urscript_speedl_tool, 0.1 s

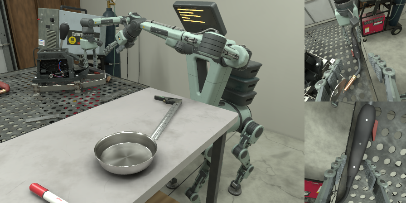R -347 375 1377, 0 100 0, -65 0 -76, 45. L -196 252 1235, -58 59 57, 70 0 72, 66. Camera 400, 0 39 92, 100 -1 0

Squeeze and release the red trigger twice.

speedl(in_tool([-0.001, -0.002, 0.005, 0.01, -0.02, -0.01]), a=5) # right
rq_move(243) # right
speedl(in_tool([0.000, 0.000, 0.000, 0.00, 0.00, 0.00]), a=5) # left
rq_move(111) # left
